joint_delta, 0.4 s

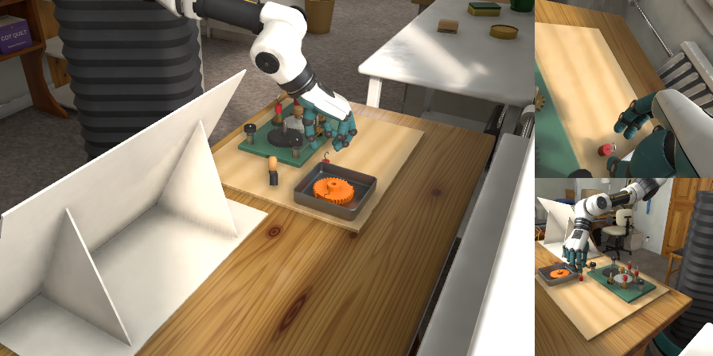R joints 17 43 55 63 -48 -36, 449 -577 66, 0 0 -100, 100 5 0, 29, tips 15 25 124, 24 69 125, 7 69 125, -10 40 66, -21 39 60. Torso joints 427. Base. Camera 305 -1421 550, 3 83 -56, 100 -3 1

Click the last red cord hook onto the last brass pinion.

R573467366513522395499t500500500i500500500m500500500r500500500l501501500 B500500500
